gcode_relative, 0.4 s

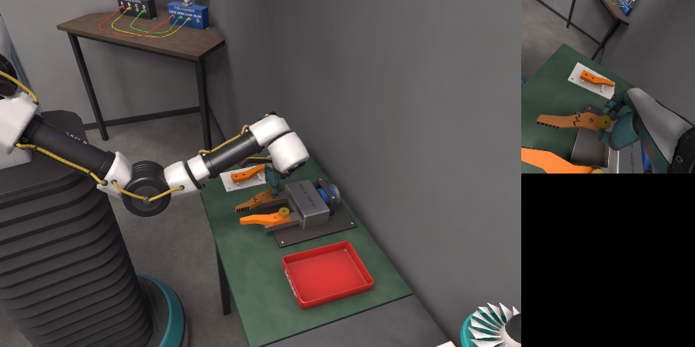R 561 -269 80, 0 -1 -100, 37 93 -1, 30, tips 17 24 124, 24 69 125, 6 68 125, -10 43 56, -22 42 51. Base. Camera 180 -894 751, 37 67 -65, 88 -47 1

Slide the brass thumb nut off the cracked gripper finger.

G91 G1 X-1.1 Y1.3 Z0.0 A-0.2 B0.2 C-46.3 S32.0
M100 (thumb) -1.2 -0.8 1.0
M100 (middle) -0.1 1.5 0.0
M100 (ring) 0.1 -2.5 6.6
M100 (little) 0.9 -2.3 6.8
